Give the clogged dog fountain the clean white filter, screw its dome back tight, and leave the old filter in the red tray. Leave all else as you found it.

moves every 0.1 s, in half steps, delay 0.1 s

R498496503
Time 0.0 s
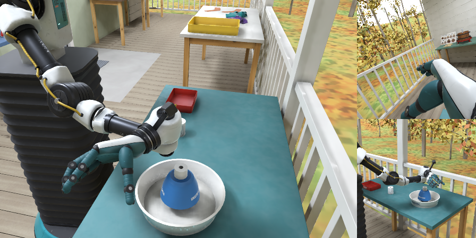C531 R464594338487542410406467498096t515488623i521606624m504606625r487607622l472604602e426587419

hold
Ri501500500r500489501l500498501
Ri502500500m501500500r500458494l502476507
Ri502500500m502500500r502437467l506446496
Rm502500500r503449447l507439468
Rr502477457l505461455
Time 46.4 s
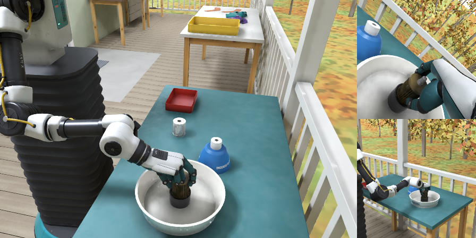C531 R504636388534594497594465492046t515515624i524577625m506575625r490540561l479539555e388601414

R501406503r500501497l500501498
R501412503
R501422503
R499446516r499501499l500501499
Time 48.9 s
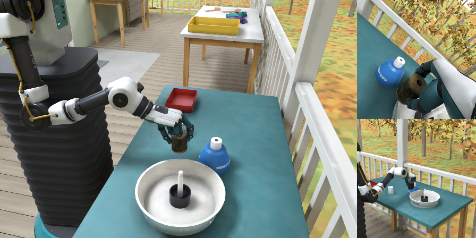C531 R504623423534594497594466493046t516515624i524576625m507575625r490542556l478542551e391612440

B493514538
B490519550
B488522561
B486525570
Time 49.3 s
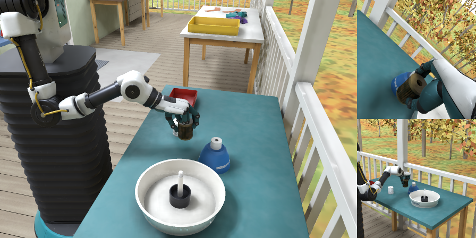C531 R511623448534594502594466505046t516515624i524576625m507575625r490542556l478542551e397612450

B485527575
B483529580
B483529581
B484528580
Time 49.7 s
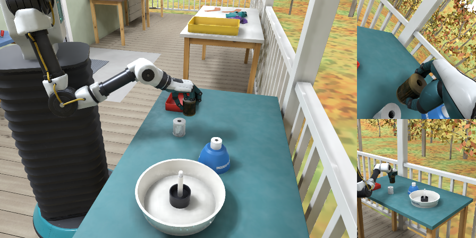C531 R514623490533594509590466526046t516515624i524576625m507575625r490542556l478542551e402612467

B485527575
B486525570
B487522562
B490518551
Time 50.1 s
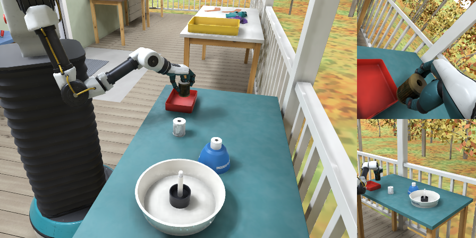C531 R510623524531594515584466542046t516515624i524576625m507575625r490542556l478542551e404612479

B492515540
B495510526
B498505513
hold
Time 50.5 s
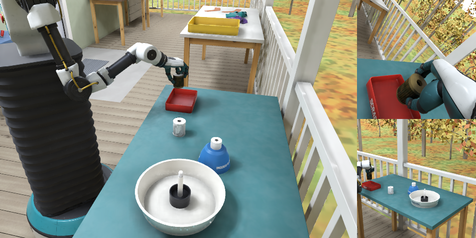C531 R504623544529594518579466550046t516515624i524576625m507575625r490542556l478542551e404612489

hold
hold
hold
hold
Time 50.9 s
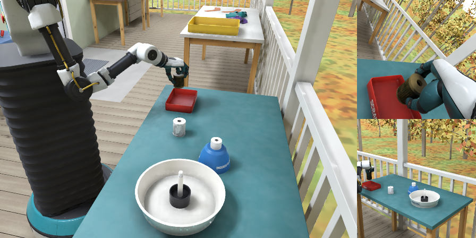C531 R505623543529594518579466550046t516515624i524576625m507575625r490542556l478542551e404612489

R510516507t500519497m500492498
R525536510
R531554512
R526556511500502500500
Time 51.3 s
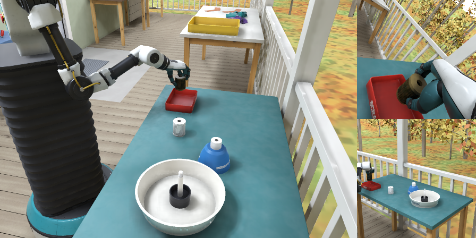C531 R509629545529594518579466550046t515515624i524576625m507575625r490542556l478542551e406612492

R514560507
R502560504501504498500
R497550501
R496538499
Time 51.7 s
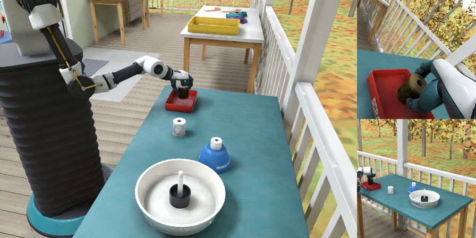C531 R511641546529594518580466549046t515515624i524576625m507575625r490542556l478542551e405612494

R497526501
R497520501500502500500
hold
hold
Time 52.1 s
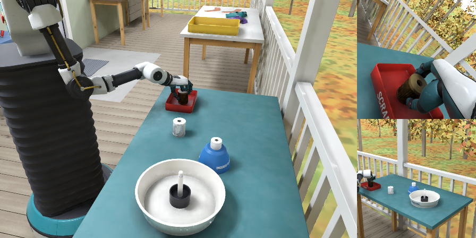C531 R511646546530594518581465548046t515515624i524576625m507575625r490542556l478542551e404613495

Rt502519497
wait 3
Rt502514498i499493499m500494498
R499498502t501505500i500498500m500498500
Rt500499500i500501500m500501500
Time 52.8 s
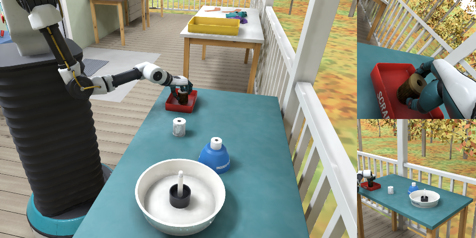C531 R511646546530594518581466548046t515515624i524576625m507575625r490542556l478542551e404613495

Rt500497500i500503500m500503500
Rt500495500i500505500m500505500
Rt500492500i500508500m500510500r500500503l500499501
Rt500495500i500506500m500507500r500499504l501498505
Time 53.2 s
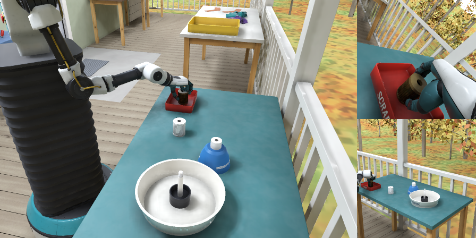C531 R511646546529594518581466548055t515511624i524581626m507580626r490542556l478542551e404613495

Rt500499500r500498507l500499504
R497494501t500499500i500502500m500502500r500500504l500499503
R497466501500504500500r500500503l500500502
R498432499500512500500t500499500r500500502
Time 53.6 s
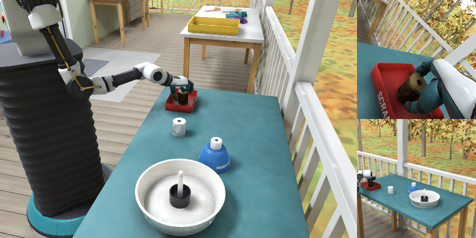C531 R511646546529594518581466548064t515507624i524586626m507586626r490541562l478540556e404613495

R497418483498522499500r500500502l501500502
R493430461498528499500r500500502
R488456433500534500500l500500502
R487480413500536500500r500499501
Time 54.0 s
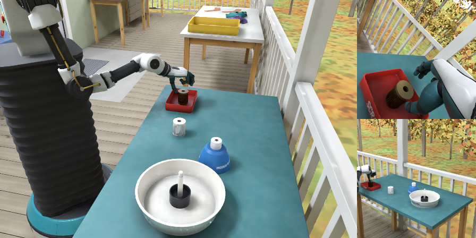C531 R510632540532594513587465534066t515507624i524587626m507587626r490541565l479540558e402613492

R485496402499536502500r500499501
R486500400499536502500l501499501
R485502402498538499500
R485502402498538499500
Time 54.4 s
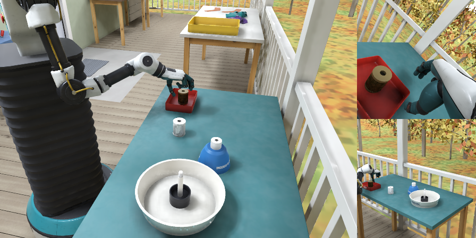C531 R508631520533594504593466511066t515506624i524587626m507587626r490540566l479539560e398611478

R487502403500538500500
R488500402499538502500
R488502402499538502500
R487502403497536501500
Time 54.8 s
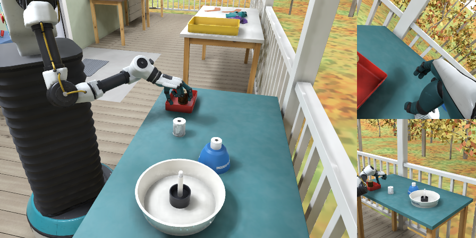C531 R505632499533594496593466486066t515506624i524587626m507587626r490540566l479539560e397606463

R487502403497536501500
R488502409497536501500
R491500425500530500500
R492500441500524500500
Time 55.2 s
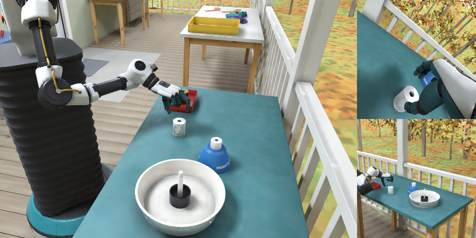C531 R503633480531594487587466464066t515506624i524587626m507587626r490540566l479539560e398599450

R496498468
R498498489
hold
hold
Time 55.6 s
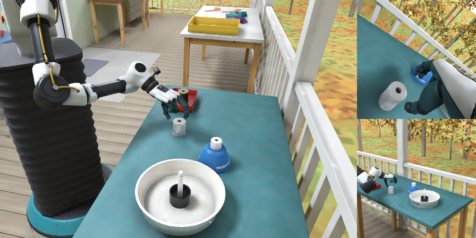C531 R502633473530594485584466457066t515506624i524587626m507587626r490540566l479539560e399596447

hold
hold
R502500501
hold
R501498503
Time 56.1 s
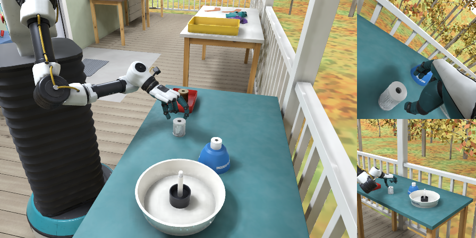C531 R502633473530594485584466457066t515506624i524587626m507587626r490540566l479539560e399596447

hold
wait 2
R508510520500502500500
R515526537500504500500
R514546536
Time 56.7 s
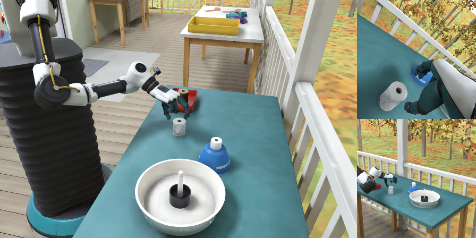C531 R503635475530594485583466456066t515506624i524587626m507587626r490540566l479539560e399601455

R506558519
R499554504
R498538499
R498518499
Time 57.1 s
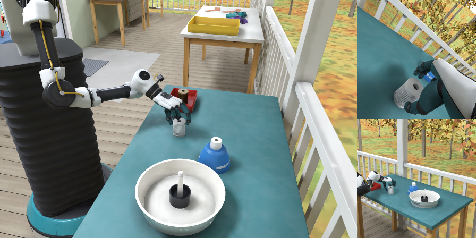C531 R505645479529594484583466456066t515506624i524587626m507587626r490540566l479539560e397606462

R499506502
hold
hold
hold
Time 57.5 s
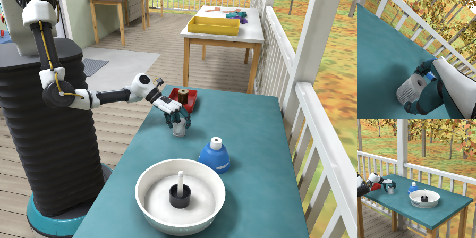C531 R505647479530594484583466456066t515506624i524587626m507587626r490540566l479539560e397606463

hold
hold
R500496500
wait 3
Rt500512500i500489500m500488500
hold
R499496502t500511500i500489500m500488500
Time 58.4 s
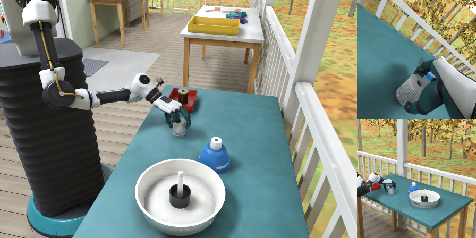C531 R505647478530594484583466456054t515512625i524581626m507581626r490540566l479539560e397606462

Rt500499500i500499500m500499500
Rt501506499i499498499m499497498r500500499l500500499
R499498502t501514498i499495499m499495498r500500497l500500497
Rt501518497i499493499m500492498l501500497
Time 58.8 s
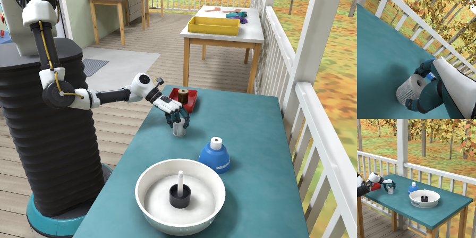C531 R505647478530594484583466456049t515514625i524578625m506577625r490540566l479539559e397606462

R499492502i499493499r500500497
R501464503500498500500t500518497i499490499m500490498r500500497l501501497
R504432505499494502500
R519408515499488502500r500500497l500500498
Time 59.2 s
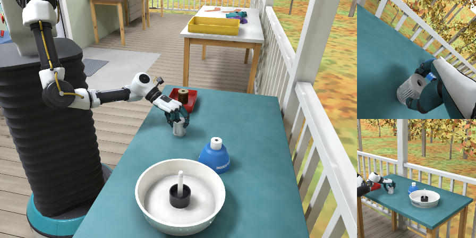C531 R505645479530594485583466456047t515515624i524577625m506577625r490540562l479539556e397605461

R534400528501482503500t501518497r500500497l500500498
R547400537501478503500
R550404540501478503500
R545414536501480503500r500501498l500501498
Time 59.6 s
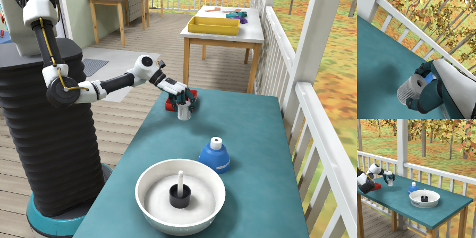C531 R512624484530595488589468468046t515515624i524576625m506576625r490540559l479540553e409599456

R539424532501482503500
R529442525501486503500
R519458518502490501500r499501499l500501499
R509478511
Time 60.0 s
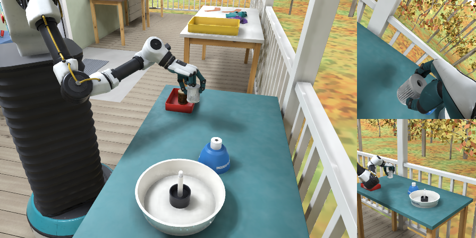C531 R519611490529595492593470478046t515515624i524576625m506576625r491541557l479541551e418596457

hold
Rr500502499
hold
hold
B500498497
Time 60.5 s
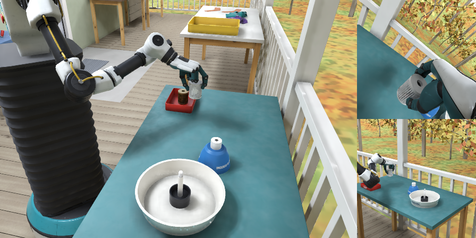C531 R520609491529595493593470479046t515515624i524576625m506576625r490543556l478541551e418595458

R499496502 B501492486
B502483470
B502474455
B502466442
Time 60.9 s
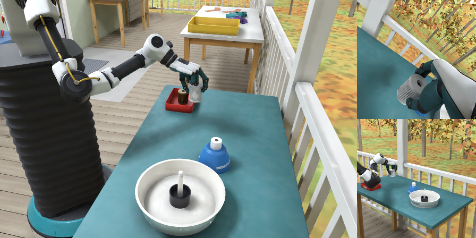C531 R520609474529595491591470472046t515515624i524576625m506576625r490543556l478541551e416595448

B502461433
B503457425
B502457425
B502457426
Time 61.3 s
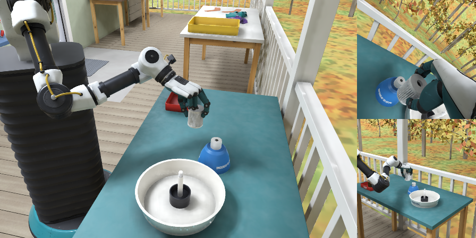C531 R514610427526596486584470454046t515515624i524576625m506576625r490543556l478541551e407595424

B502461432
B502466441
B502474454
B501482469
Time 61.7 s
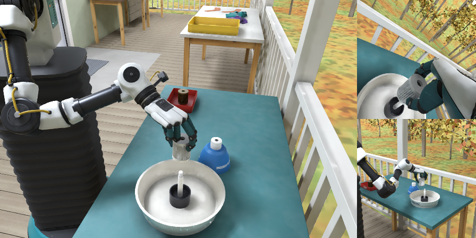C531 R501610390523595482575470441046t515515624i524576625m506576625r490543556l478541551e395596405

B501492485
hold
hold
hold
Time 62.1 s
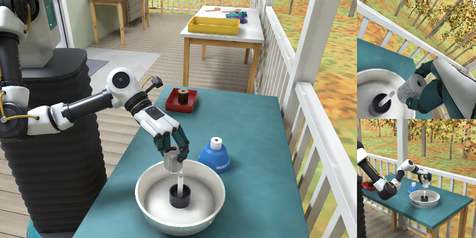C531 R499609386523595481573470439046t515515624i524576625m506576625r490543556l478541551e393596403

hold
hold
Rt500518497
hold
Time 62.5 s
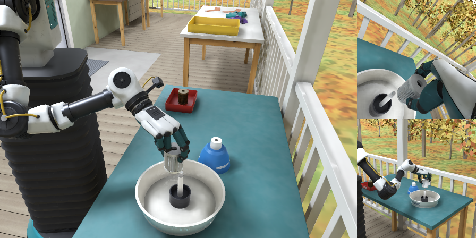C531 R499610385523595481573470439046t515515624i524576625m506576625r490543556l478541551e393595402

hold
R512508511
R525520517503500499500
R528524519
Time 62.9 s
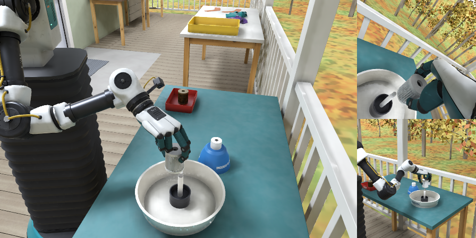C531 R501612387523596482573471438046t514515624i524576625m506576625r490543556l478541551e395598407

R521514515
R510506510
hold
R499496502
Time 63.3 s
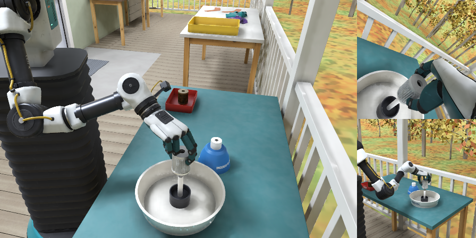C531 R504614389523596482573471438046t514515624i524576625m506576625r490543556l478541551e398601411

hold
hold
R499500502501500498500
R500506500
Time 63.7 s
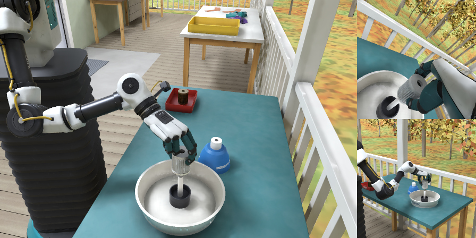C531 R504614388523596482573471438046t514515624i524576625m506576625r490543556l478541551e398601411

R498510499
R499512502
R499516502
R499520502
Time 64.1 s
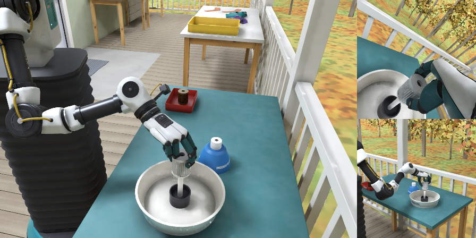C531 R504617388524596483573471438046t514515624i524576625m506576625r490543556l478541551e397601412

R498526503
R498532503
R499540502
R499542502
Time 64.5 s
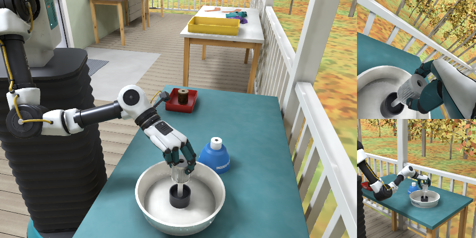C531 R504623388523596483573471438046t514515624i524576625m506576625r490543556l478541551e396603413

R501548503
R499548502
R499544502
R499540502
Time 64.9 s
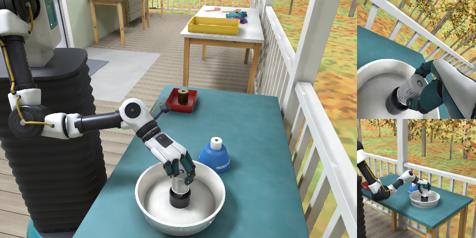C531 R504634388523596483573471438046t514515624i524576625m506576625r490543556l478541551e395605418

R499532502
R499524502
R499512502
hold
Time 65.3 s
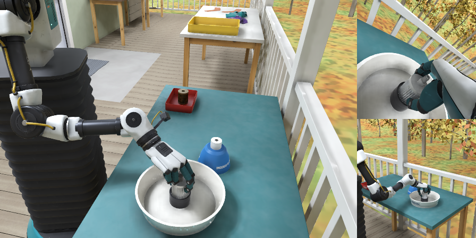C531 R504640388524596483573471438046t514515624i524576625m506576625r490543556l478541551e395606420

R499500502
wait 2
Rt501509499i500496499m500496499
Rt500499500i500499500m500499500
Rt500498500i500502500m500502500
Rt500496500i500504500m500504500
Rt500493500i500509500m500509500r500499502l500499501
Rt501494500r500497503l500498505
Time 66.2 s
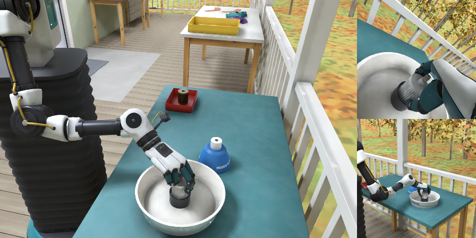C531 R504640388523596483573471438053t514512624i524579625m506580625r490543556l478541551e395606420

Rt501497500m500504500r500498506l500499504
Rt501500500i500501500r500499504l500499503
Rl501499504
R499494502t500501500r500500502l501499504
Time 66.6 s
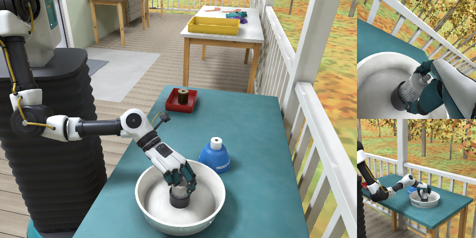C531 R504640388524596483573471438063t515508624i524586625m506585625r490540561l478539556e394606420

Rr500500502l501500504
R499496502r500500502l500500502
Rr500500502
Rr500500502
Rr500500502
R499476502500498500500
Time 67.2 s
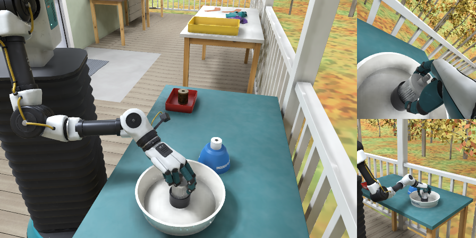C531 R504640388524596483573471438063t515508624i524586625m506585625r490540565l478539559e394606420

R499442502501494503500
R504412505502488504500
R510402514501484506500
R522418532502478508500
